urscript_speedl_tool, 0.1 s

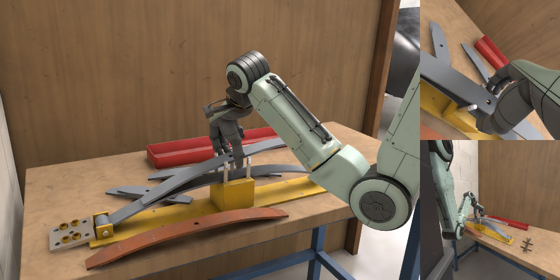R 53 371 869, 19 98 6, -40 2 91, 64, tips 19 14 148, 31 98 150, 8 98 150, -14 48 79. Base. Camera 516, 0 35 94, 100 0 0

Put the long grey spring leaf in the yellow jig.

speedl(in_tool([-0.014, -0.002, -0.067, 0.00, 0.00, 0.00]), a=5)
rq_move(112)
set_thumb([0.000, 0.000, 0.000])
set_index([0.000, 0.000, 0.000])
set_middle([0.000, 0.000, 0.000])
set_ring([0.000, 0.000, 0.000])
set_base([0.000, 0.000, 0.00])
